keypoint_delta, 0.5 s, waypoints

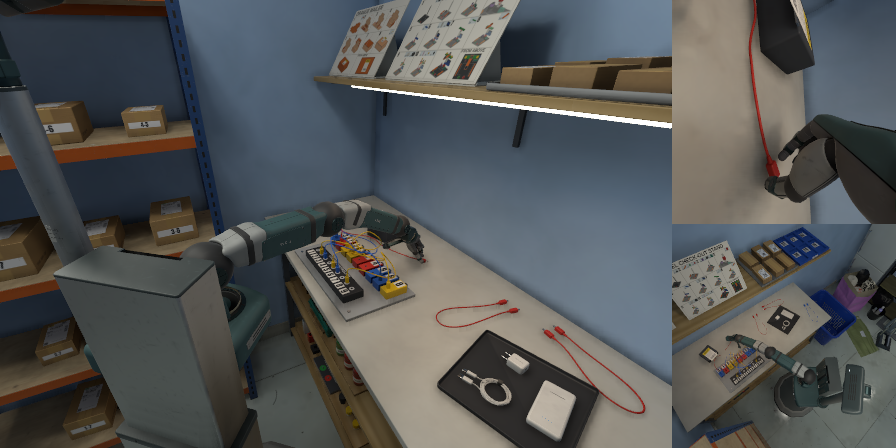R 323 721 1129, 46 88 -13, 28 -1 96, 16, tips 15 25 124, 15 68 126, 6 44 75. Base. Camera 742, -1 45 89, 100 3 0

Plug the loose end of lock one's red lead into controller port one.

R499507500503499505500499495t500506500i500494500m500500500
